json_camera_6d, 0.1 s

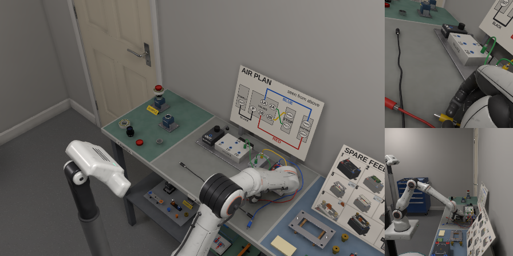R 239 291 1646, -25 75 61, -11 -65 75, 0, tips 24 51 154, 26 78 156, 9 61 96, -14 57 87, -30 57 78. Base. Camera 1307, -1 -75 -66
{"arm": {"position": [0.239, 0.291, 1.646], "rotation": [-0.961, -0.118, -0.249, -0.114, -0.652, 0.750], "gripper": 0.000, "thumb": [0.024, 0.051, 0.154], "index": [0.026, 0.078, 0.156], "middle": [0.009, 0.061, 0.096], "ring": [-0.014, 0.057, 0.087], "little": [-0.030, 0.057, 0.078]}, "base": [0.000, 0.000, 0.000]}

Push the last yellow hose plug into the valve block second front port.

{"arm": {"position": [0.239, 0.270, 1.632], "rotation": [-0.972, -0.090, -0.219, -0.109, -0.650, 0.752], "gripper": 0.001, "thumb": [0.025, 0.062, 0.149], "index": [0.028, 0.067, 0.151], "middle": [0.009, 0.061, 0.092], "ring": [-0.014, 0.058, 0.083], "little": [-0.030, 0.058, 0.075]}, "base": [0.000, 0.000, 0.000]}
